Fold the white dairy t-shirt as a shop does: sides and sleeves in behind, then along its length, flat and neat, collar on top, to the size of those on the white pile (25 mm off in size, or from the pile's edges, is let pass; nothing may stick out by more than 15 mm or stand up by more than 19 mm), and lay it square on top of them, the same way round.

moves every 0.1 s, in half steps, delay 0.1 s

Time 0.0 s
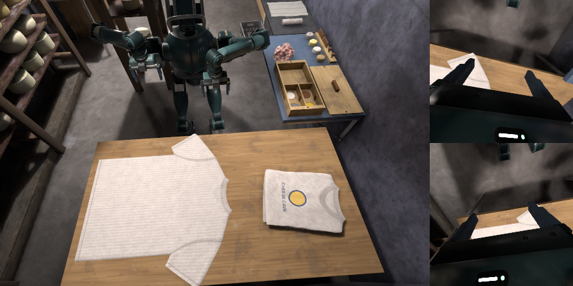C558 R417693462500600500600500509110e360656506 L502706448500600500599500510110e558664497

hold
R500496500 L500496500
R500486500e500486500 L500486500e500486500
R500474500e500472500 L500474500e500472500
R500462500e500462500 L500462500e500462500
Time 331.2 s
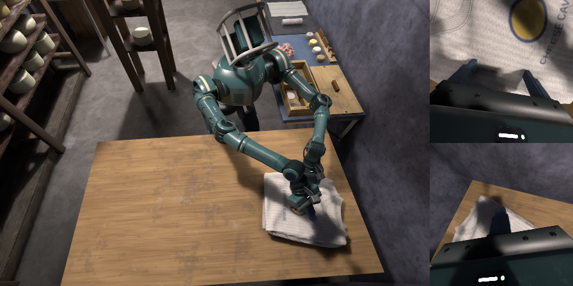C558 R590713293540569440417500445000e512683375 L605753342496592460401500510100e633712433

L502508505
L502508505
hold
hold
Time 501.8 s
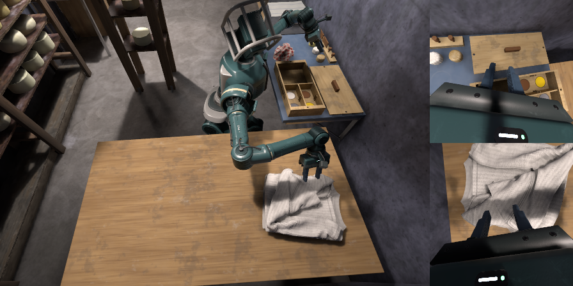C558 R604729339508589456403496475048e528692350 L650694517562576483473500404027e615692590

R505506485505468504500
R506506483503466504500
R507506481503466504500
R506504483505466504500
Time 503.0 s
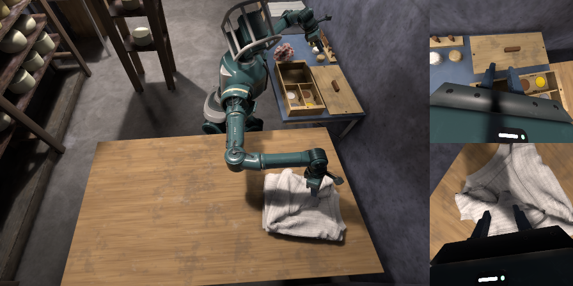C558 R608733328526594479449494414048e522696350 L650694517562576483473500404027e615692590

R506504483505468504500
R507506486505468504500e508488502
R507506486503468504500
R505504485503470504500
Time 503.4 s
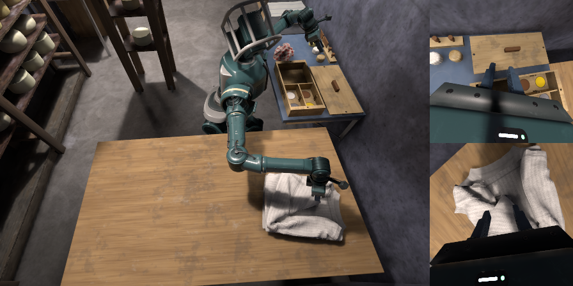C558 R610735325527596488472496404048e524695350 L650694517562576483473500404027e615692590

R504506486503472504500
R506504487504472502500
R506504487504474502500
R503506488503476504500
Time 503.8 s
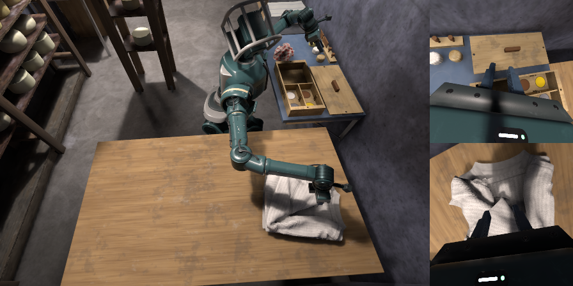C558 R611736321527596497494498400048e527694350 L650694517562576483473500404027e615692590

R503504488501478503500
hold
R501500498500496500500
R500500500
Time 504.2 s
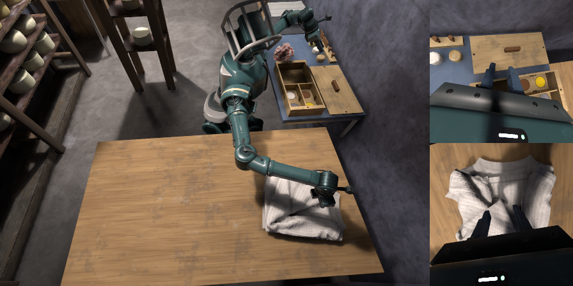C558 R611737319525597502509500400048e531693350 L650694517562576483473500404027e615692590

hold
R500502500500500500497
R504512502500492500500
R507524503500484500500
R507530503500480500500
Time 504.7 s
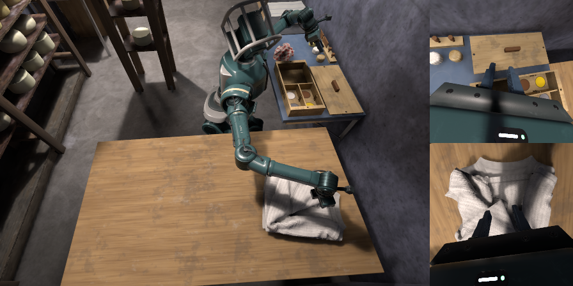C558 R612738319525597503512500401045e531693350 L650694517562576483473500404027e615692590

R507530503500480500494
R509528504500480500500
R507528503500482500500
R504528502500490500500
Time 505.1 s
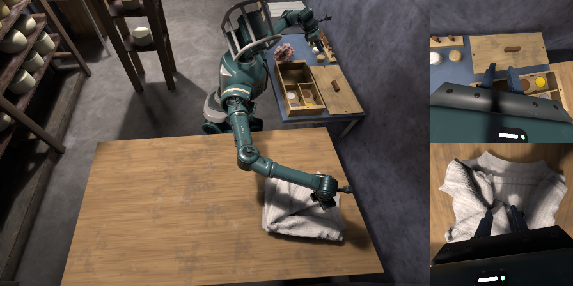C558 R613744320524597507527500404039e534694350 L650694517562576483473500404027e615692590

R502526501
R500528500
R500526500
R500516500
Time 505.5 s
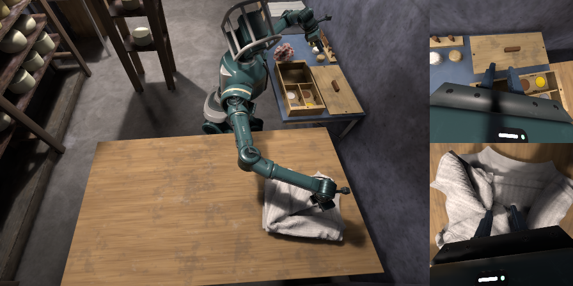C558 R614750320524597508531500405039e534696350 L650694517562576483473500404027e615692590

hold
hold
hold
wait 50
R500502500500498500493
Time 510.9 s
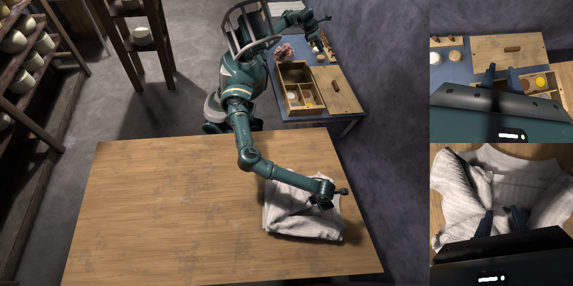C558 R614752320524597508531500405039e534696350 L650694517562576483473500404027e615692590

R500504500500498500487
R500504500500500500500
R500502500500500500497
R500500500500500500490
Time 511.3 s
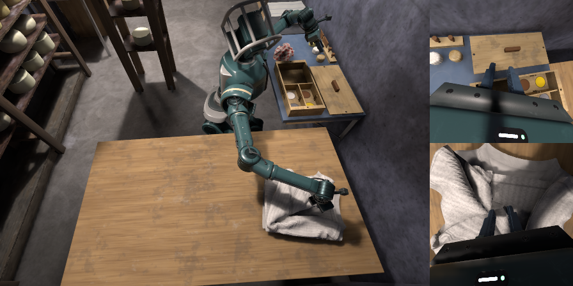C558 R614752320524597508532500405024e534696350 L650694517562576483473500404027e615692590

R500500500500500500495
hold
R500500500500500500494
hold
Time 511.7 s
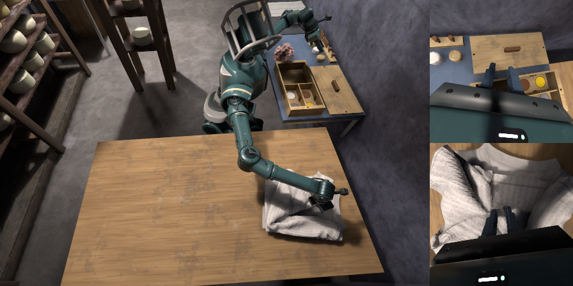C558 R614752320524597508532500405019e534696350 L650694517562576483473500404027e615692590

hold
hold
R500500500500500500494
R500500500500500500494
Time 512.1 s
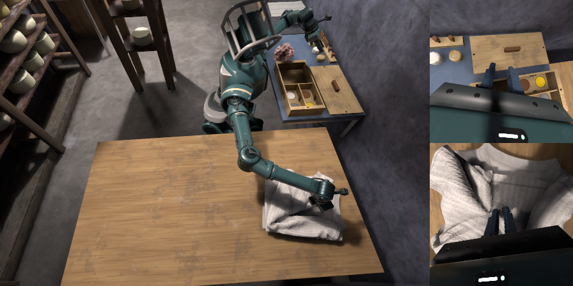C558 R614752320524597508532500405007e534696350 L650694517562576483473500404027e615692590

hold
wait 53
R501494498
R502486496
R504480497
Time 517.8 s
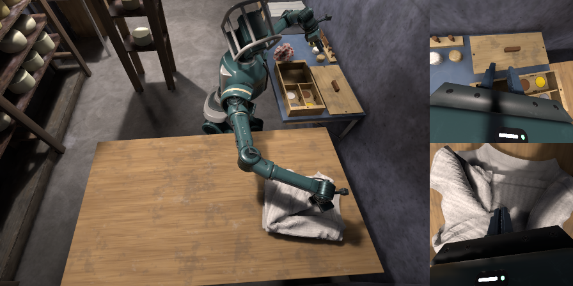C558 R614751320524597508532500405003e535696350 L650694517562576483473500404027e615692590

R504482495
R505486494
R505490494
R506492492
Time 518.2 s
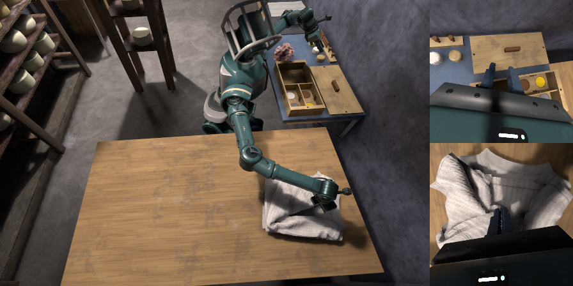C558 R615748319524597508532500405003e536695350 L650694517562576483473500404027e615692590

R507492490
R506494492
R506494492
hold
